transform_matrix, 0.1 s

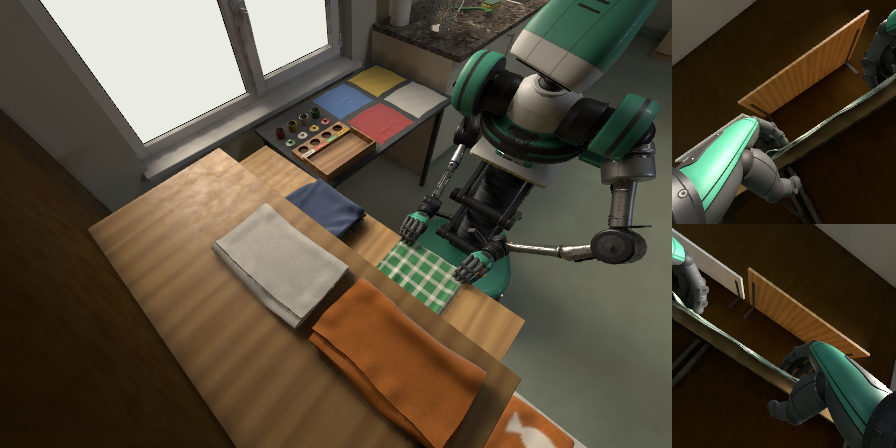R 464 -108 -14, 89 14 -44, 43 7 90, 49, tips 15 15 125, 21 79 125, 4 79 125, -13 79 122, -27 81 109. L 467 88 -15, 89 -14 -43, -42 6 -90, 50, tips 15 -15 124, 21 -79 125, 4 -80 125, -12 -79 122, -28 -81 110. Base. Camera 1042 139 949, -39 -43 -81, -69 72 -6
right matrix: -0.155 0.430 0.889 0.464 0.988 0.071 0.137 -0.108 -0.004 0.900 -0.436 -0.014; gripper: 0.049; thumb: 0.015 0.015 0.125; index: 0.021 0.079 0.125; middle: 0.004 0.079 0.125; ring: -0.013 0.079 0.122; little: -0.027 0.081 0.109
left matrix: -0.147 -0.422 0.895 0.467 -0.989 0.057 -0.135 0.088 0.006 -0.905 -0.426 -0.015; gripper: 0.050; thumb: 0.015 -0.015 0.124; index: 0.021 -0.079 0.125; middle: 0.004 -0.080 0.125; ring: -0.012 -0.079 0.122; little: -0.028 -0.081 0.110
base: 0.000 0.000 0.000

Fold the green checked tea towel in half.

right matrix: -0.155 0.431 0.889 0.463 0.988 0.072 0.137 -0.109 -0.004 0.900 -0.437 -0.015; gripper: 0.050; thumb: 0.015 0.014 0.125
left matrix: -0.147 -0.422 0.895 0.467 -0.989 0.057 -0.135 0.088 0.006 -0.905 -0.426 -0.016; thumb: 0.015 -0.014 0.124; little: -0.027 -0.081 0.110
